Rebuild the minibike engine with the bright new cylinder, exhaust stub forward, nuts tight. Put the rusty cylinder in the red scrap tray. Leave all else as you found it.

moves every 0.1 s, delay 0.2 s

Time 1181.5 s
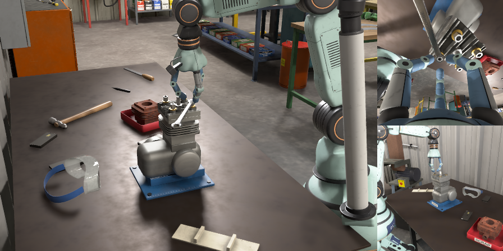C525 R500608544505599514455490589028t500478647i519511647m482511646e583539546

hold
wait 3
R500503500500495500500
R500506500500491500500
R500508500500491500500
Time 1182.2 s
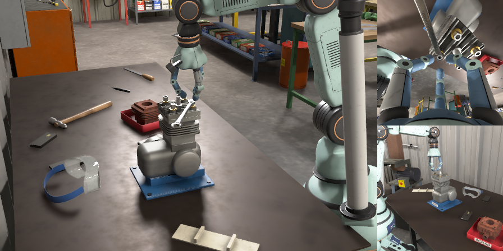C525 R500607544505599514454490588028t500478647i519511647m482511646e583539546

R500510500500494500500
R500511499500497500500
R500510500
R500507500
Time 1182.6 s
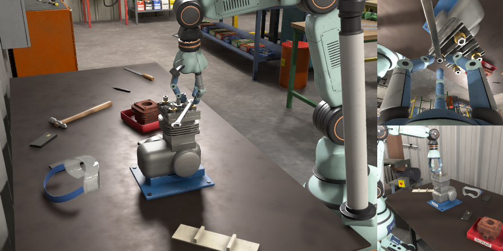C525 R500611544503599514445490583028t500478647i519511647m482511646e583539546

hold
hold
Rt500505500i495498500m503498501
hold
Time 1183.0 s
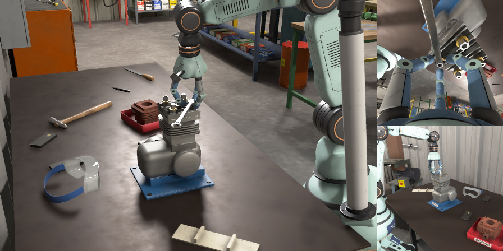C525 R500614544503599514444490582028t500478647i519511647m482511646e583539546

Rt500505500i495498500m504498500
Rt500505500i495497500m505497500
Rt500500499i495497500m505497500
Rt500499500i500499500
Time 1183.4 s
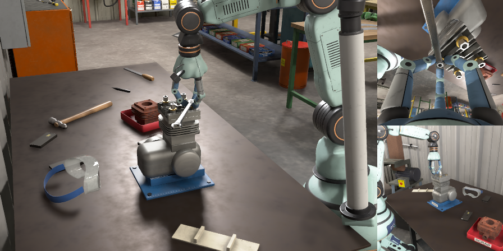C525 R500614544503599514444490583019t500482647i515509647m485509647e583539546

Rt500506497i493495496m506497496
R500500500t500513495i487492492m512494492
Ri486492492
hold
hold
